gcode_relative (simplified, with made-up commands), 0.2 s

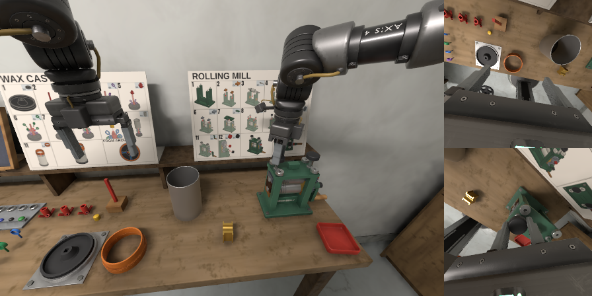R 534 -218 215, 0 0 -100, 78 -63 0, 35. L 486 227 293, 0 0 -100, 0 -100 0, 110. Base. Camera 139 -9 497, 85 -8 -52, -10 -100 0

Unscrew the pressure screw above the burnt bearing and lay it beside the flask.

T1 G91 G1 X0.0 Y0.0 Z0.0 A0.0 B0.0 C25.5 S25.7
